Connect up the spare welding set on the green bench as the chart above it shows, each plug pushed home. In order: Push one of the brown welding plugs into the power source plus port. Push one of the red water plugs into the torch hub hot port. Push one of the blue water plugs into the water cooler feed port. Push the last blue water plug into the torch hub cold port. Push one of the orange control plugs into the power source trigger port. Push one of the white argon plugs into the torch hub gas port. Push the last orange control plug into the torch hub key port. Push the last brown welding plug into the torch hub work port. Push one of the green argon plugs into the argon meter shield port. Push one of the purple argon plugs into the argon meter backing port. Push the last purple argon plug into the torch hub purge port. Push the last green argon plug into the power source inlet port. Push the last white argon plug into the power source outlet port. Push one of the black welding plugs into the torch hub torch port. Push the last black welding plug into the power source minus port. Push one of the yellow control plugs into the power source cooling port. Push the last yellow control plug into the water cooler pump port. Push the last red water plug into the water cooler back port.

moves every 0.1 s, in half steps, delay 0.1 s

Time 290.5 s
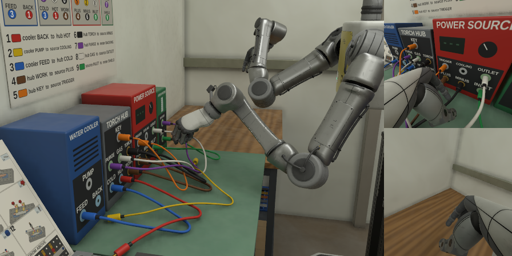C516 R566555710459591488479503598018t515527634i516575636m507547580r489543571e574571639 L493601561476584549588498547010t516468634i516430635m507453580r489457571e587606503

L531522502502536500500e520496445
L533530505500536500500
L538538509500536500500
L542542512502536500500
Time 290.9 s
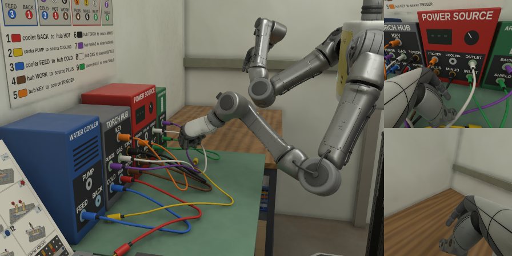C516 R566555710459591488479503598018t515527634i516575636m507547580r489543571e574571639 L500607562490584553598498522010t516468634i516430635m507453580r489457571e592605492

L534536511502530498500
L519518505
L506504501500504500500i500501500
Lt499504501
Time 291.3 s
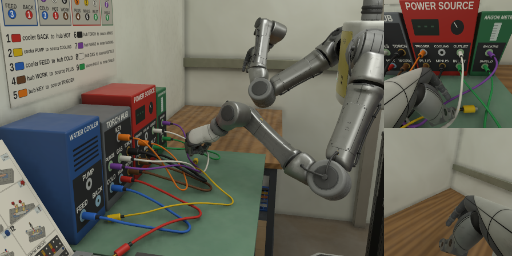C516 R565555710459591488479503598018t515527634i516575636m507547580r489543571e574571639 L504612564497584554600497509007t516465633i516430635m507453580r489457571e595605488

hold
L501506510498502500500t499505501
L502520528496508501500t499505501
L502530544492512499500
L501532550492512499500
